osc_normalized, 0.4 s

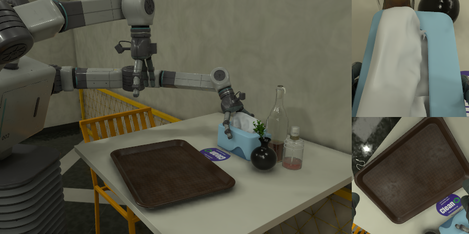R 611 0 288, 0 0 -100, 0 100 0, 126, tips 0 -75 146, 12 74 147, -12 74 147. L 926 232 74, 41 -46 -79, -74 -67 0, 116, tips 0 67 146, 12 -66 147, -12 -66 147. Camera 882 -898 476, -18 94 -29, 98 18 -2

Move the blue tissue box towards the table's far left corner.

[0.000, 0.000, 0.000, 0.000, 0.000, 0.000, -1.00, 0.000, 0.000, 0.000, 0.000, 0.000, 0.000, 0.000, 0.000, 0.000, -0.004, 0.004, 0.015, 0.000, 0.000, 0.000, -0.48, 0.000, -0.111, 0.017, 0.000, 0.108, 0.010, 0.000, 0.109, 0.011]
